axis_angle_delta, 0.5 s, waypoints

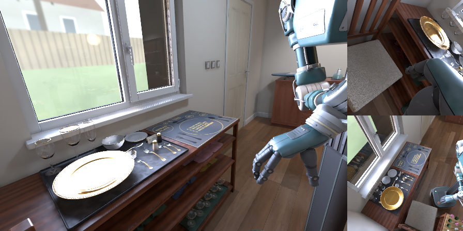R 204 236 957, 0 0 -100, 100 0 0, 96, tips 15 -12 123, 21 106 124, 4 106 125, -13 107 122, -28 104 102. Base. Camera 391 605 1245, 20 -93 -31, -98 -19 -7

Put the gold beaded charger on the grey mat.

position: 0.0 0.0 -11.8
base: 0.0 0.0 0.0
